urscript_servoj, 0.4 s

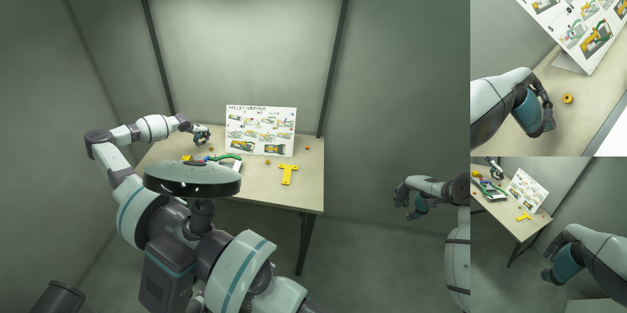R joints 121 93 -60 111 112 -84 -13, 528 -499 385, 0 1 -100, 81 59 0, 28, tips 22 33 153, 34 82 155, 9 82 154. L joints 137 80 -121 95 80 -40 19, 727 587 48, 0 1 -100, -100 3 0, 8, tips 24 -37 133, 26 -76 135, 9 -55 79. Torso joints 419. Base. Camera -159 -375 1075, 58 46 -67, 58 -81 -6
servoj([2.1160, 1.6210, -1.0480, 1.9348, 1.9495, -1.4665, -0.2196]) # right
rq_move(194) # right
set_thumb([0.022, 0.033, 0.153]) # right
set_index([0.034, 0.082, 0.155]) # right
set_middle([0.009, 0.082, 0.154]) # right
servoj([2.3834, 1.4021, -2.1194, 1.6615, 1.3943, -0.7006, 0.3236]) # left
rq_move(238) # left
set_thumb([0.024, -0.037, 0.133]) # left
set_index([0.026, -0.076, 0.135]) # left
set_middle([0.009, -0.055, 0.079]) # left
set_torso([0.419])
set_base([0.000, 0.000, 0.0000])

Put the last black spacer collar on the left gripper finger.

rq_move(193) # right
servoj([2.4166, 1.4625, -2.0306, 1.9189, 1.2907, -0.8490, 0.4506]) # left
rq_move(255) # left
set_thumb([0.025, -0.043, 0.131]) # left
set_index([0.027, -0.072, 0.134]) # left
set_middle([0.009, -0.056, 0.079]) # left
